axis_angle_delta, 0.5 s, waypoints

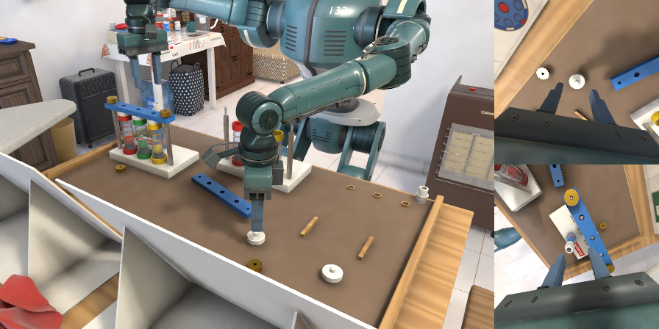R 481 -279 233, 1 0 -100, 97 -26 0, 43. L 629 141 78, 0 0 -100, -85 -53 0, 50. Base. Camera 1152 466 526, -73 -49 -48, -55 83 0

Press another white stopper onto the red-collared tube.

right position: 0.0 0.0 0.0; rotation: 0.63 0.70 0.34 0.2
left position: 0.1 -0.2 -1.5; rotation: 0.04 -0.23 -0.97 1.7
base: 0.0 0.0 0.0
